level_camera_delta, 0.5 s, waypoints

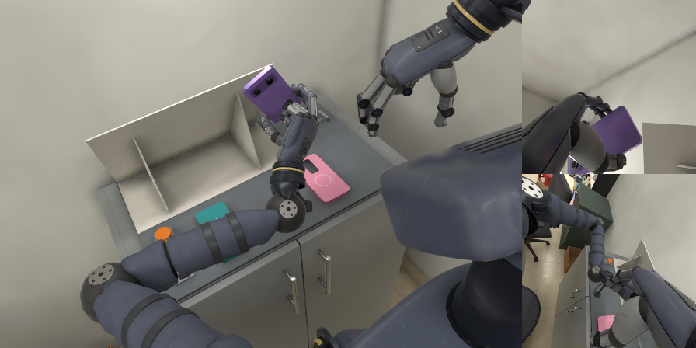R 159 371 431, 1 100 0, -100 1 1, 77, tips 15 1 124, 24 93 125, 6 93 126, -10 40 66, -22 39 59. L -17 478 638, -44 -21 87, -83 47 -30, 65, tips 15 -7 124, 24 -87 126, 7 -87 125, -10 -43 56, -22 -42 51. Base. Camera 739, -9 72 69, 99 12 0

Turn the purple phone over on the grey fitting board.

R500500500500500500499t500500500i500500500m500499500r500500500l500500500 L493545514448499473485t502467494i499516499m500516498r500500500l500500500 B500500500
